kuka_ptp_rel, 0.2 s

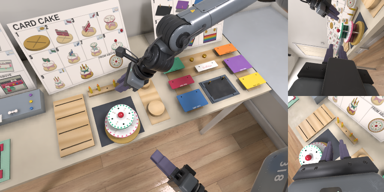R joints 86 50 -110 118 -36 -30 -69, 503 -135 133, 50 32 -81, 53 -84 0, 24. L joints -41 3 -58 108 46 30 -106, 243 -27 121, 100 -6 -1, -1 1 -100, 20. Torso joints 539. Base. Camera 231 82 646, 30 -41 -86, -75 -65 5

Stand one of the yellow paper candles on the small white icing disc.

R: PTP_REL {A1 -1.04, A2 1.43, A3 -0.63, A4 -6.65, A5 3.29, A6 6.73, A7 -8.09}
L: GRIP(19.9)
